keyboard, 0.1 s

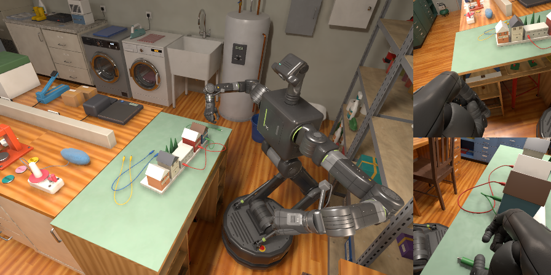R 88 937 1325, 43 88 -19, -39 0 -92, 11, tips 18 29 106, 18 65 108, 6 44 74, -10 40 66, -21 39 59. L 264 732 466, 7 91 40, 98 0 -18, 0, tips 21 -44 80, 18 -47 124, 6 -44 74, -10 -41 67, -22 -39 60. Base. Camera 1865, 1 63 78, 100 -2 0

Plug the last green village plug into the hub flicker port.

R> f3 w1
